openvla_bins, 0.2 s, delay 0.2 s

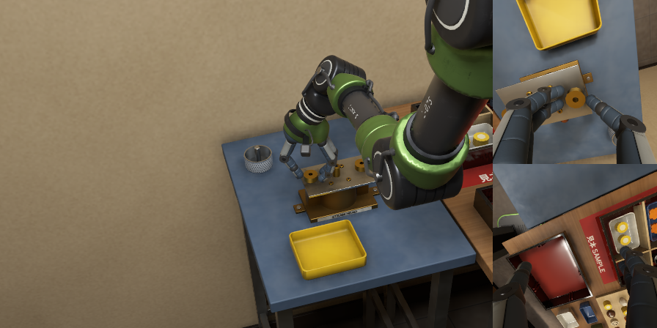R 484 -83 1238, 11 77 63, 10 -64 76, 126, tips 0 -75 146, 12 74 147, -12 74 147. L 135 17 1331, 14 78 62, -97 -1 23, 31, tips 0 25 146, 12 -24 147, -12 -24 147. Base. Camera 965, -11 -77 -63

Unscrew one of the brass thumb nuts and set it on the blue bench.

128 128 128 128 128 128 255 128 128 128 128 128 128 128 128 128 128 128 129 134 173 165 47 128 130 128 128 130 128 128 130 128 128 128 128
